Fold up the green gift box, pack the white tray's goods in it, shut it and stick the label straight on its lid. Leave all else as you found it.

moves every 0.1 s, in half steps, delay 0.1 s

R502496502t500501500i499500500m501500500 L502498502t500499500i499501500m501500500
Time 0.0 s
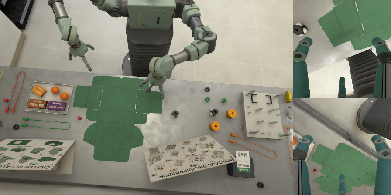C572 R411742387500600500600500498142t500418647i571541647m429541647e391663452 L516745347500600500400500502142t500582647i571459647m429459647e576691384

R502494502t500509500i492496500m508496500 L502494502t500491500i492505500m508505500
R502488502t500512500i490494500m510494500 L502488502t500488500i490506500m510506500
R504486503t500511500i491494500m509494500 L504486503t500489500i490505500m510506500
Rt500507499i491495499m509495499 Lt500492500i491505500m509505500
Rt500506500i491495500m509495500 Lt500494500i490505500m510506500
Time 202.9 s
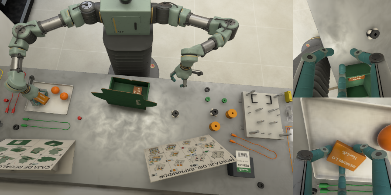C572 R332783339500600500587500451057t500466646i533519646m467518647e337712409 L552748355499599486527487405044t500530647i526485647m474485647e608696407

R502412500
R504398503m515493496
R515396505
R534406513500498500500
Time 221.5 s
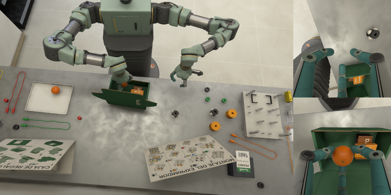C572 R468754354500600500578500437046t500471646i528515646m473516646e400679365 L553748355499599486527487405044t500530647i526485647m474485647e608696407

R498498502
hold
hold
R495498503
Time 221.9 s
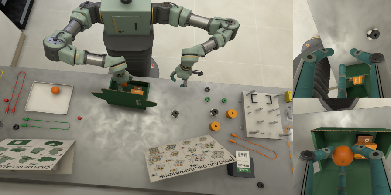C572 R468754353500600500578500437046t500471646i528515646m473516646e400679365 L553748355499599486527487405044t500530647i526485647m474485647e608696407

hold
hold
hold
R498538502
R498578502e505564474
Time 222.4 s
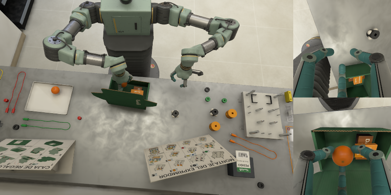C572 R467755353500600500578500437046t500471646i528515646m473516646e400680365 L553748355499599486527487405044t500530647i526485647m474485647e608696407

R497606504e510584469
R500602502e509584473
R498578502
R497546504
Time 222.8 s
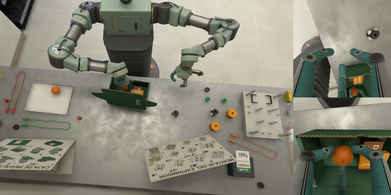C572 R467773353500600500578500438046t500471646i528515646m473516646e401694360 L553748355499599486527487405044t500530647i526485647m474485647e608696407

R497520504
R497508504
R498504502
R498504502
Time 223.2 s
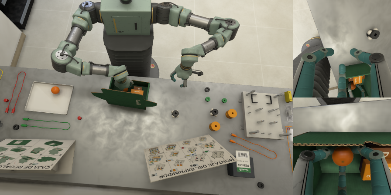C572 R467778354500600500578500438046t500471646i528515646m473516646e401696359 L553748355499599486527487405044t500530647i526485647m474485647e608696407

R498504502
R500504502
R500504502
R498504502
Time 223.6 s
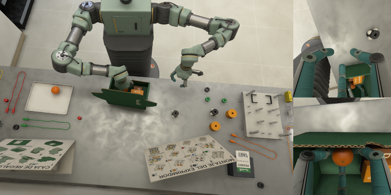C572 R467779353500600500578500438046t500471646i528515646m473516646e401697359 L553748355499599486527487405044t500530647i526485647m474485647e608696407

R498504502
R498504502t500506498i491496497m508495497
Rt500502499i497499499m503498499
Rt500499500i501500500m499500500
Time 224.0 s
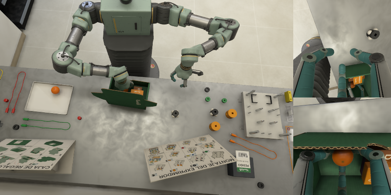C572 R467780353500600500578500438046t500471646i527516646m472516646e401698359 L553748355499599486527487405044t500530647i526485647m474485647e608696407

Rt500498500i502501500m499501500
Rt500497500i503501500m498502500
Rt500497500i503502500m497502500
Ri502501500
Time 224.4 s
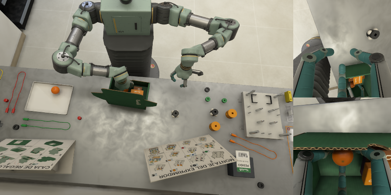C572 R467780353500600500578500437053t500467646i531517646m470518646e401698359 L553748355499599486527487405044t500530647i526485647m474485647e608696407

Rt500497500m499500500
hold
hold
Rt500499500
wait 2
R497496504
R497488504
R498450502
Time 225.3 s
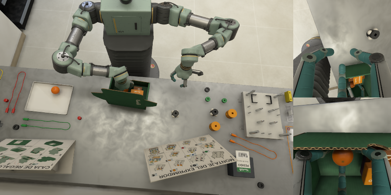C572 R467780354500600500578500438057t500464647i532518646m469518646e401698359 L553748355499599486527487405044t500530647i526485647m474485647e608696407

R498408502
R495380503
R485380505t500495500i504503500m496502500
R455410510500502500500t500494500i505503500m495503500
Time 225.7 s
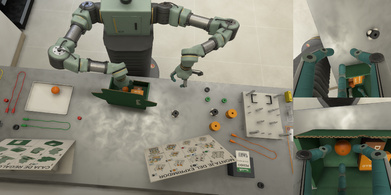C572 R467764354500600500578500437057t500463647i532518646m469518646e399684363 L553748355499599486527487405044t500530647i526485647m474485647e608696407

R420446513500504500500
R389476517
R374488520500504500500
R369494521
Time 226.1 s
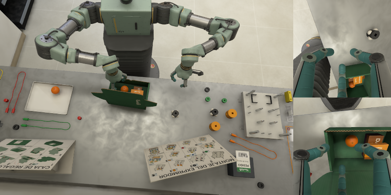C572 R452755356501600500577499436067t500458646i536521646m464521646e382680371 L553748355499599486527487405044t500530647i526485647m474485647e608696407

R371496522500504502500
R371496522502504502500e389528568
R372496520502504502500
R370496517502504500500
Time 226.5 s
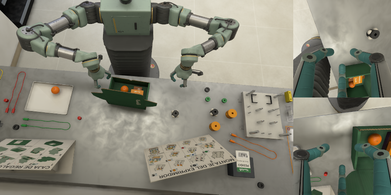C572 R429754360500600500575499434068t500458646i536521646m464521646e360684385 L553748355499599486527487405044t500530647i526485647m474485647e608696407

R371498511500504500500
R371500503500504502500
R373504493500504502500
R373506483500504502500
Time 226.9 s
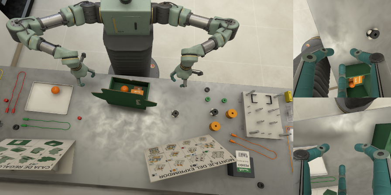C572 R405754361501600500574499432068t500458646i536521646m464521646e344691401 L553748355499599486527487405044t500530647i526485647m474485647e608696407

R374506477500504502500
R372506475500504502500
R373506473500506502500
R375508473
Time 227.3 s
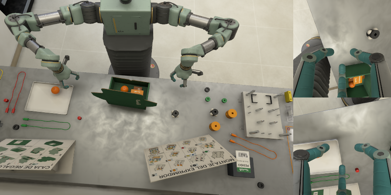C572 R381756357501600500572500431068t500458646i536521646m464521646e336699413 L553748355499599486527487405044t500530647i526485647m474485647e608696407

R379506474500504502500
R392506479500504502500
R414504483
R447502492
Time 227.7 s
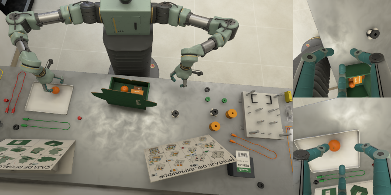C572 R360758352500600500570500429068t500458646i536521646m464521646e334703418 L552748355499599486527487405044t500530647i526485647m474485647e608696407

hold
hold
hold
hold
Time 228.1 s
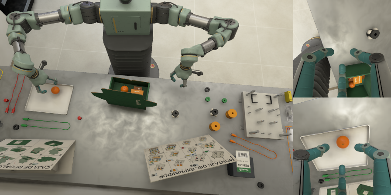C572 R355758351500600500570500428068t500458646i536521646m464521646e333703419 L552748355499599486527487405044t500530647i526485647m474485647e608696407

hold
R504496501
hold
hold
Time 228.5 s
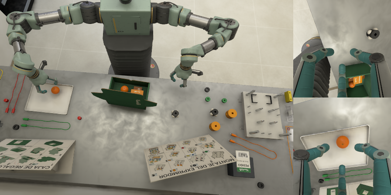C572 R355758351500600500570500428068t500458646i536521646m464521646e334703418 L552748355499599486527487405044t500530647i526485647m474485647e608696407

hold
R502538500
R502578500
R500594502
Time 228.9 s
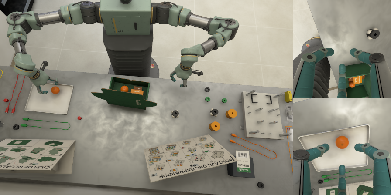C572 R355764351500600500570500428068t500458646i536521646m464521646e333705418 L553748355499599486527487405044t500530647i526485647m474485647e608696407

R500578502
R502562502
R502554502
R502536502
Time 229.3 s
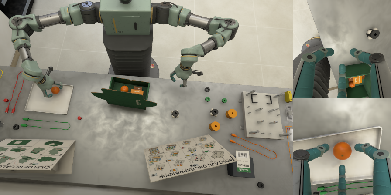C572 R355778351500600500570500428068t500458646i536521646m464521646e333709417 L552748355499599486527487405044t500530647i526485647m474485647e608696407

hold
hold
Rt500504500i497498500m503498500
Rt500505500i496498500m504498500
Rt500505500m504498500
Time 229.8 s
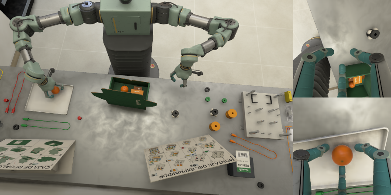C572 R355780351500600500570500428065t500460647i535520646m465520646e333710417 L552748355499599486527487405044t500530647i526485647m474485647e608696407

Rt500505500i496498500m504498500
Rt500505500i496498500m504498500
Rt500505500i496498500m504498500
Rt500505500i496498500m504498500
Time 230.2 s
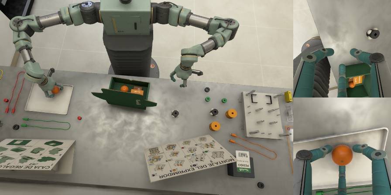C572 R355780351500600500570500428053t500466647i530517646m470518646e333710417 L553748355499599486527487405044t500530647i526485647m474485647e608696407

Rt500505500i496498500m504498500
Rt500499500i499500500m501499500
Rt500503499i496497499m504497499
Rt500507497i492495497m508495497
Rt500510497i489493496m511494496
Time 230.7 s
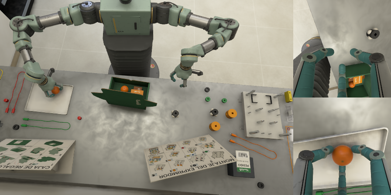C572 R355780351500600500570500428048t500469647i528516646m472516646e333710417 L553748355499599486527487405044t500530647i526485647m474485647e608696407

hold
Rm510494497
Rt500508498
hold
hold
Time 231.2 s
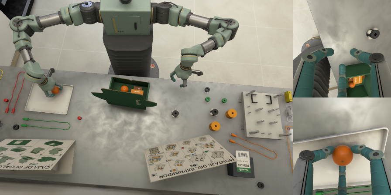C572 R355780351500600500570500428046t500470646i528516646m473516646e333710417 L552748355499599486527487405044t500530647i526485647m474485647e608696407

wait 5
R502492502
R502466502
R502434502e502476500
R502404502e502468502
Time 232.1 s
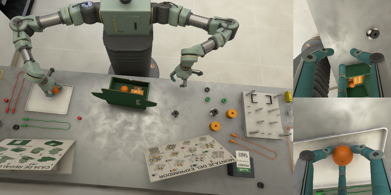C572 R355777351500600500570500428046t500470646i528516646m473516646e333709418 L552748355499599486527487405044t500530647i526485647m474485647e608696407

R506390503e505462497
R522396504500504500500
R546414505500508500500
R580446508500512500500
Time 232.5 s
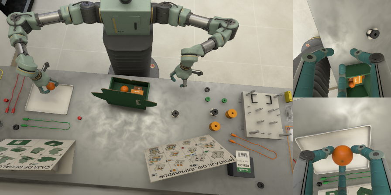C572 R357759351500600499569500427046t500470646i528516646m473516646e334702418 L552748355499599486527487405044t500530647i526485647m474485647e608696407

R608474511500516500500
R626492514502518500500t500508497i489495497
R629496515502518500500
R629496515500518498500
